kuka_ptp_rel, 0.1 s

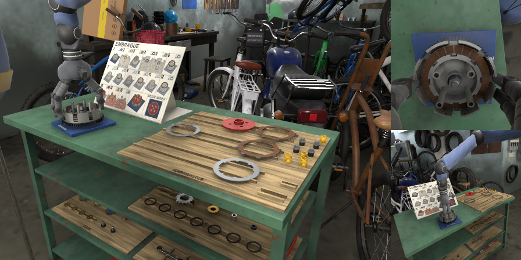R joints 91 1 -116 83 -63 3 29, 747 161 63, 1 1 -100, -80 60 -1, 129, tips 0 -76 177, 15 72 178, -15 78 178. Torso joints 791. Base. Camera -171 -511 403, 90 24 -37, 25 -97 0

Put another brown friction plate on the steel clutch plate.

GRIP(131.5)
SET_thumb({thumb_x 0.0, thumb_y -1.2, thumb_z -0.1})
SET_index({index_x 0.0, index_y 2.0, index_z -1.0})
SET_middle({middle_x 0.0, middle_y 2.2, middle_z 0.2})
